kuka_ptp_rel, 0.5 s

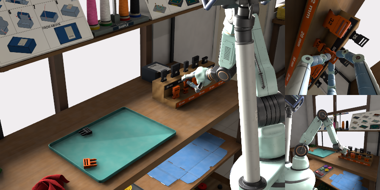R joints 37 19 134 -42 -51 18, 467 -227 109, 88 -7 -47, 47 -1 88, 21, tips 0 -14 143, 20 8 145, -19 7 146. Torso joints 162. Base. Camera -492 1137 879, 61 -65 -46, -73 -68 -1

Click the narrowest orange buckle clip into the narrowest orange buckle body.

PTP_REL {A1 0.36, A2 1.64, A3 -0.37, A4 -0.98, A5 -0.87, A6 -0.68}
GRIP(6.2)
